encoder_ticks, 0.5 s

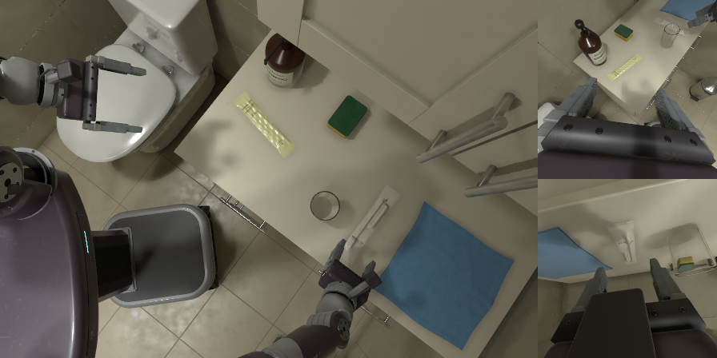R joints -4 76 3 63 -95 -26 -117, 677 -43 85, 48 48 -74, -71 70 0, 72. L joints 70 -15 34 147 95 46 3, 278 315 297, 74 -4 -67, -23 -95 -20, 94. Torso joints 846. Camera 493 52 954, 1 13 -99, 99 -14 0
1999,2916,2078,2769,962,1748,722,72,2842,1876,2440,3717,3124,2567,2085,94,846

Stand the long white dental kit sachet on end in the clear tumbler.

1997,2942,2068,2744,947,1752,739,72,2842,1877,2440,3717,3124,2567,2085,94,846
